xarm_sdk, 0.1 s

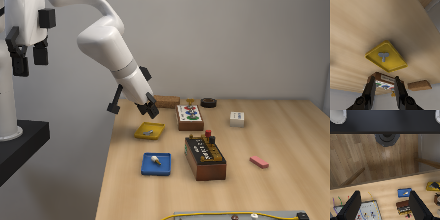R 362 -37 298, 0 0 -100, 0 100 0, 89. L 546 325 87, 36 36 -86, -74 67 -3, 39. Camera 777 -885 520, -14 93 -34, 99 15 2
right.set_servo_cartesian([361.7, -37.2, 298.2, 180.0, 0.0, 180.0])
right.set_gripper_position(850)
left.set_servo_cartesian([546.1, 324.9, 86.9, -177.9, 30.4, -131.2])
left.set_gripper_position(371)

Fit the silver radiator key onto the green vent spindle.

right.set_servo_cartesian([361.8, -37.3, 298.2, 180.0, 0.0, 180.0])
left.set_servo_cartesian([546.3, 315.1, 80.4, -179.8, 31.0, -137.5])
